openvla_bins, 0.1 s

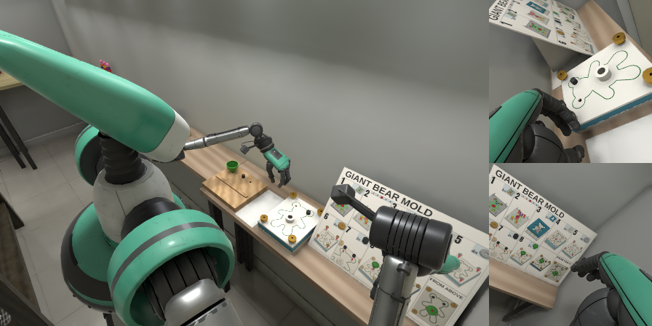R 263 191 467, 3 80 60, 83 -35 43, 96, tips 15 -12 123, 21 106 124, 4 106 125, -13 107 122, -28 104 102. L 127 73 1060, 4 80 60, -80 -34 50, 19, tips 15 -30 124, 24 -64 126, 6 -64 126, -10 -40 65, -22 -40 57. Base. Camera 810, -3 -80 -60

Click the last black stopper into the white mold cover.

128 128 128 128 128 128 255 128 128 128 128 128 128 128 128 128 128 128 128 128 128 128 115 120 140 126 120 123 53 128 128 128 128 128 128 128 128 128 128 128 128 128 128 129 128 128 128
